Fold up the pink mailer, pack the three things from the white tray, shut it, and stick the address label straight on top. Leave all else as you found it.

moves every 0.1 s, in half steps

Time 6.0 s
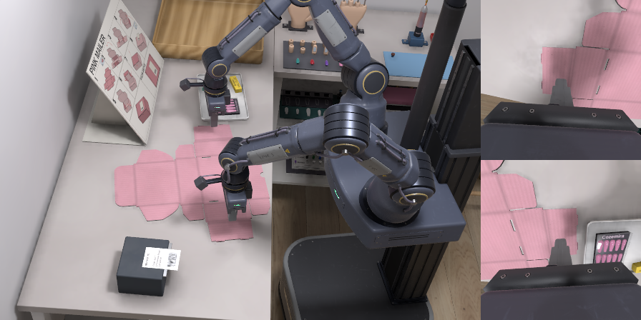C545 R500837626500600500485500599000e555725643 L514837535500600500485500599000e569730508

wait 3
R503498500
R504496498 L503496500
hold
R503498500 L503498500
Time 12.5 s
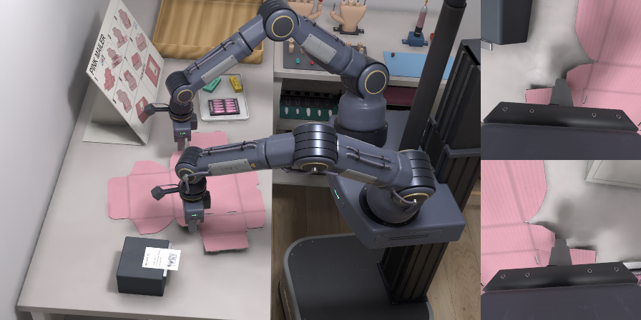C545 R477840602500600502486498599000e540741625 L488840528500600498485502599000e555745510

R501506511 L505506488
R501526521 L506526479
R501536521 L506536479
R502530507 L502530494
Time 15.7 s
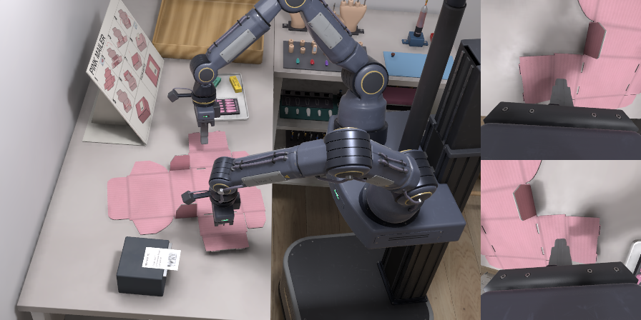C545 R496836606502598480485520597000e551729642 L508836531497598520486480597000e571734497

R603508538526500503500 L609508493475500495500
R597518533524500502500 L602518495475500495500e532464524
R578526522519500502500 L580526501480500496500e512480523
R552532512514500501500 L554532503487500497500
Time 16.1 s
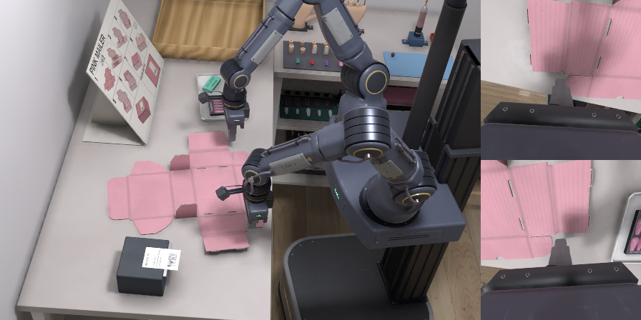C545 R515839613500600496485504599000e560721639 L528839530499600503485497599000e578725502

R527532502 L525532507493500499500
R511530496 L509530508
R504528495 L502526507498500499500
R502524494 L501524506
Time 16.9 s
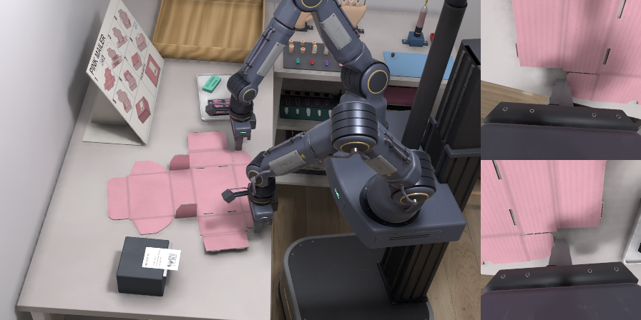C545 R519847611500600500485500599000e557723633 L531847533500600499485501599000e573727507

R504474485 L500472513
R504464483 L499464520
R505468478 L498468522
R504478480 L499478520
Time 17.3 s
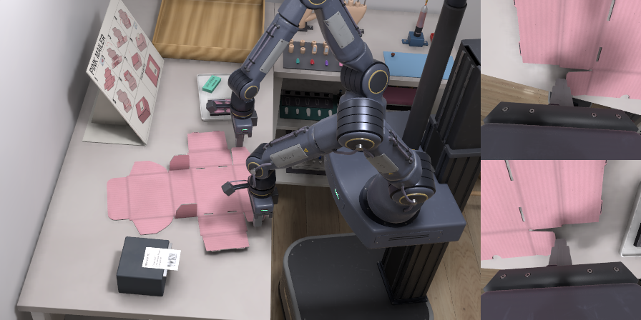C545 R519842609500600502485498599000e561720633 L531842534500600498484502599000e576725507

R501492496 L501492506
R498506512 L502506488
R498524522 L505526478
R498536522 L505536478
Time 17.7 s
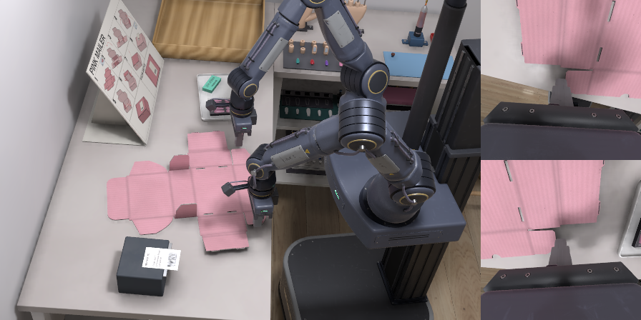C545 R519842611500600500485500599000e560721634 L531842533500600499485501599000e576725506

R502532507 L505532494
R504516493 L501516508502500501500
R503496484493500499500 L499496517506500502500
R504484483486500499500 L499484517512500502500
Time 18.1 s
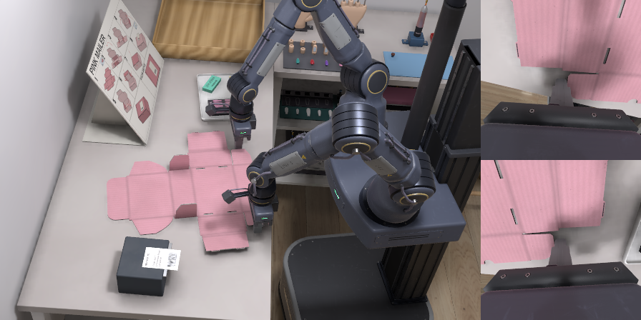C545 R519847611500600500485500599000e557723634 L531846533500600500485500599000e574727506

R504474483477500497500 L498474519523500503500
R506470474470500496500 L497470526530500504500
R506470464465500495500 L496470536535500505500
R508472455464500496500 L496472546536500506500
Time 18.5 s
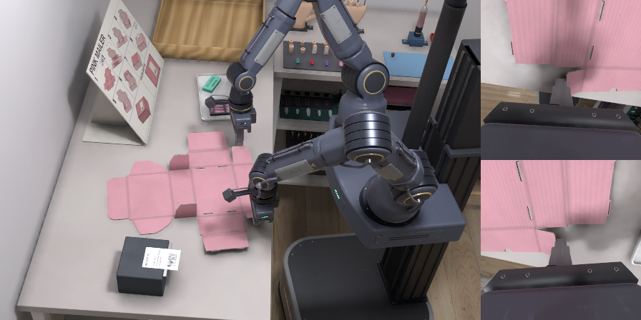C545 R519841607503598481485519597000e559722645 L531840537497598519485481597000e579727498

R510480444463500495500 L493480556539500506500
R509486445463500495500 L493488553539500506500
R509494445465500495500 L493494553535500505500
R510504446473500496500 L494504555527500504500
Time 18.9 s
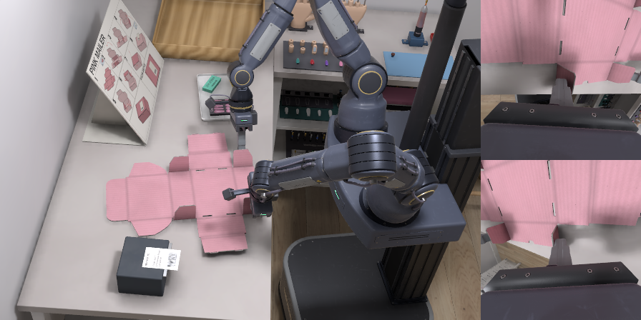C545 R521838596507590457486543589000e557726654 L529838548494590543486456589000e580732489

R509516448483500499500 L494516555516500503500
R510526454 L495524547
R508530462 L497528539
R506530474 L498530527
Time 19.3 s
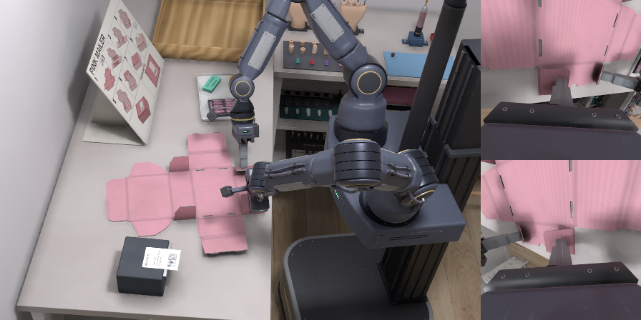C545 R523842586507587451487550586000e551731653 L527842558493587549487450586000e573737490

R503518487500500500500 L499520514
hold
R503506497
hold
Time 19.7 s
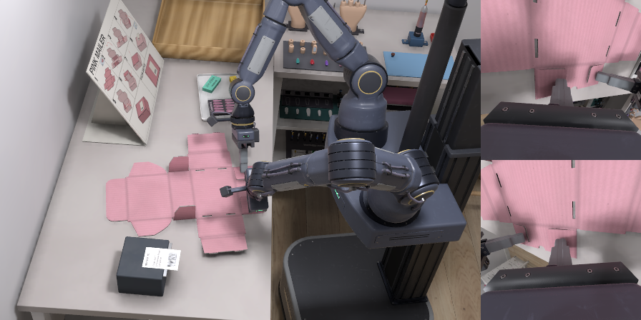C545 R523844585507587451487550586000e550732651 L527844559492587549487450586000e571738491

R503504497502500501500 L502504501
R500494503507502511500 L503488487
R498482509514504521500 L503472471499502502500
R499472514518506528500 L504466467493514505500e531488481
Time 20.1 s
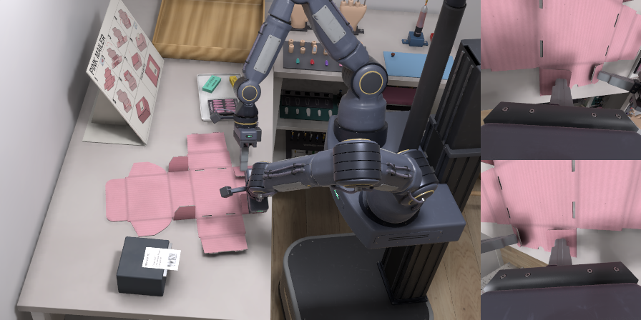C545 R522843586500589455485544588000e553728648 L527842556493587549487450586000e574737490

R499468517520508529500 L504470473491528508500e520490488
R497470516521508528500 L502476478487534510500e511490499
R497470516521508528500 L501476480487534510500
R500468516520506529500 L501474483486536511500
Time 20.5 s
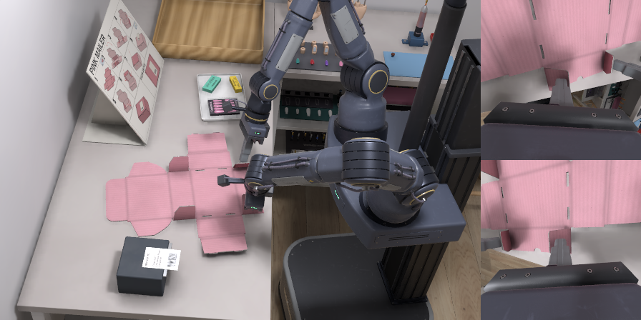C545 R522836589477593471482526595000e566718637 L527835551498591542512459590000e578734488

R502468517520506529536 L501474483487536510500
R506470518520508529500 L497474487487536510500
R510474516520508529500 L495474488487534510540
R515486510520506529500 L496472489486534511540
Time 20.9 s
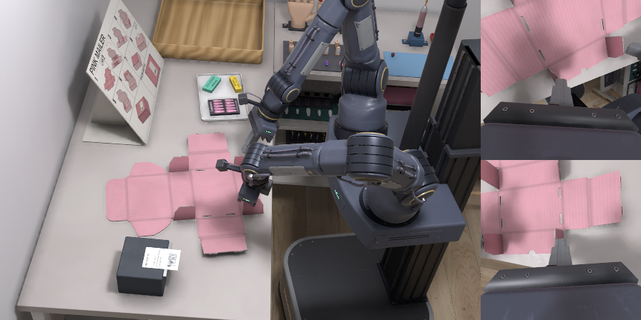C545 R523831592457589484483509598002e583711619 L526830548500594533538469587000e579732490

R513502506520506526500 L496472489486534511540
R497522500513504519500 L494472492486536511540
R480538499505502509477 L489474491487536510540
R477538499 L484476495487534510540
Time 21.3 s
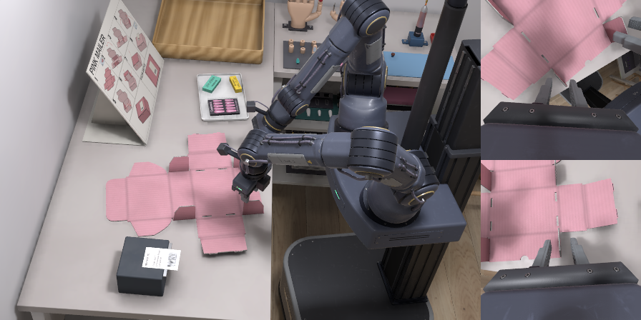C545 R521836592447585492485500599036e589716598 L525825545500597524561481577040e580730492

R487524500 L483480496485534509540
R497510500 L478482498486534511540
L476488498486534511540
R502500501 L471494497487534510528
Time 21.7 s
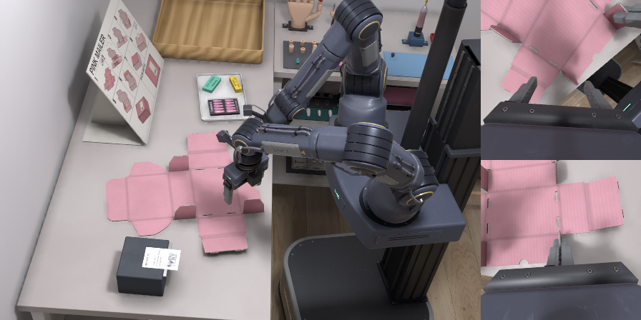C545 R520838592447585492485500599002e585718596 L520822545498599514579493561097e578730494

R502500501500500497500 L470496499487536510500
R497498500503500484500 L472498500487536510500
R493496499504500473500 L472500500486534511500
R490496500505500465500 L470504502486534511500
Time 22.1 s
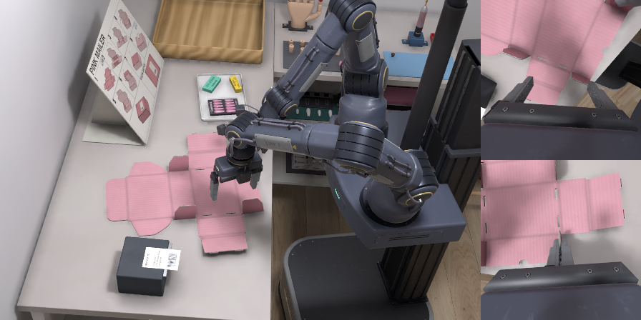C545 R519837592458591494485500599002e582716603 L513822544493600505592504540104e574731497

R490496500505500463500 L469504500486534511500
R490496500505500463500 L469502500487536510500
R490498500505500463500 L472500500487532510500
R490498500505500463500 L482500500492520506500
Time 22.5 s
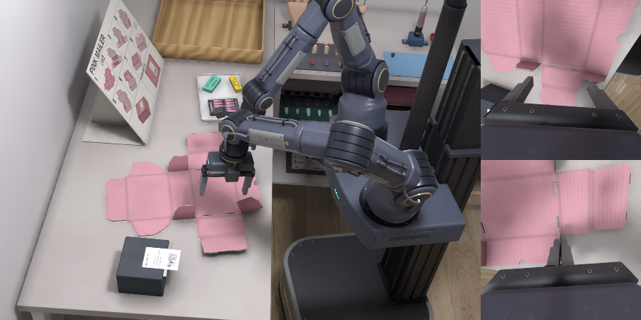C545 R516836592483599498485500599002e571717614 L507822544487599498598513516104e570733499

R490498500505500463500
R490500500505500463500
R490502500505500463500 L503498500500500500500
R490502500505500463500
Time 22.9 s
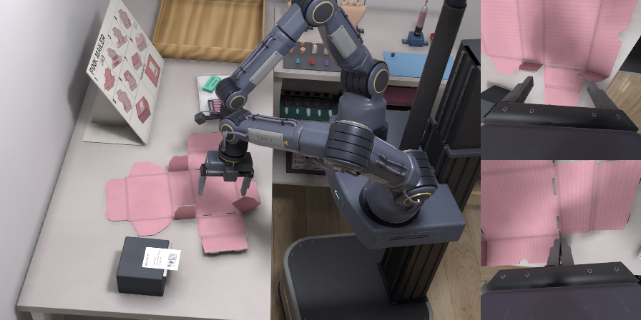C545 R514836591506600501485500599002e561722616 L506823544486599498598514515104e570733499

R490502497506500464500 L502500501
R490504497506502464500 L502508501e493508496
R491506498505500463500 L502518501e491512495
R490506500505500463500 L503522500e490512497
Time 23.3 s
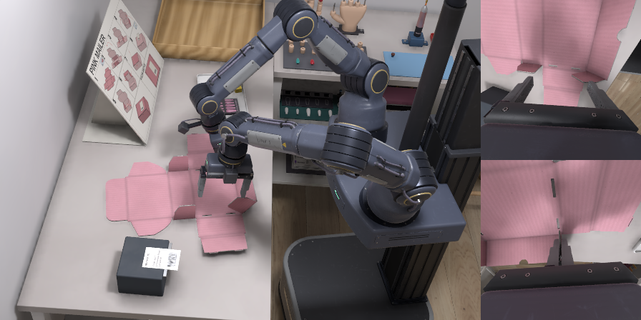C545 R512836591531595504485500599002e550732614 L506824544487599498598514515104e569734499

R490506500505500465500 L503520503
R496506499503500477500 L502518501
L502516501
L503512500
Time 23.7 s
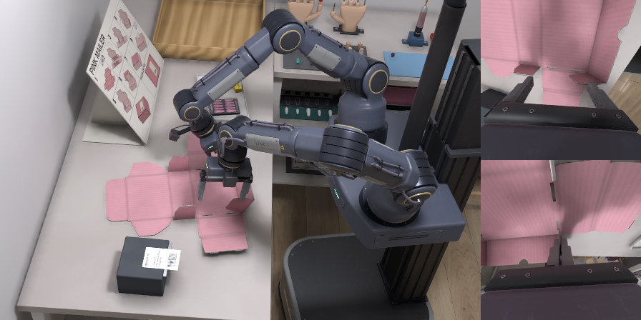C545 R510837591546588507485500599002e543741612 L506828544487599498598513515103e568736499

hold
L503510500499500502500
hold
R502500501500500500500
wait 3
R502498501500500500500
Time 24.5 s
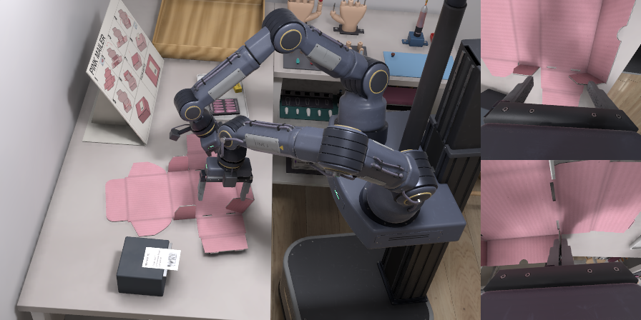C545 R510837591546589507485500599002e543741612 L506828544488599498598513515103e567736499

hold
hold
hold
R502500501500500500534
hold
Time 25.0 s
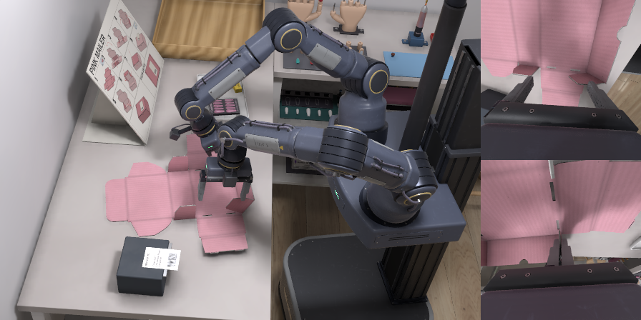C545 R510837591545589506485501599002e543740612 L507828544488599498598512515103e567736499

hold
hold
hold
R501498498
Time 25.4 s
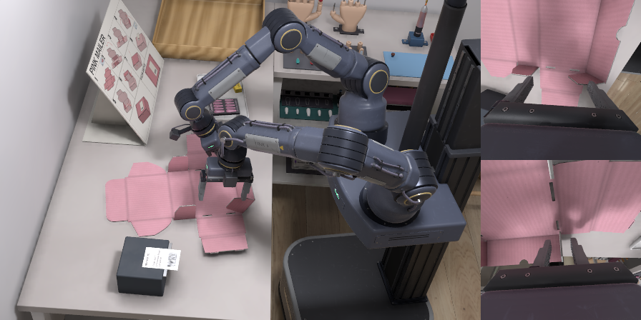C545 R510837591545589506485501599036e543740612 L507828544488599498598512515104e567736499

hold
hold
hold
R496490502501500498500
R487478500501498498500
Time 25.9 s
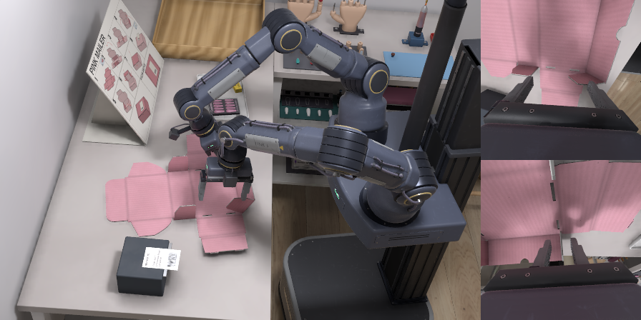C545 R510836591546589507485500599036e543741612 L507828544488599498598512515104e567736499

R470460496500498503500
R454446493500500510500
R435452491499500514500
R421472489497500516500
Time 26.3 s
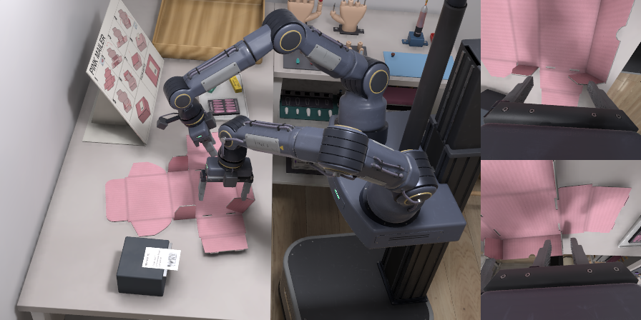C545 R500827589541591507484500599036e543741612 L507828544488599498598512515104e567736499

R409490488496500517500
R409498488496500517500
R418512487498500519500
R426532489499500517500
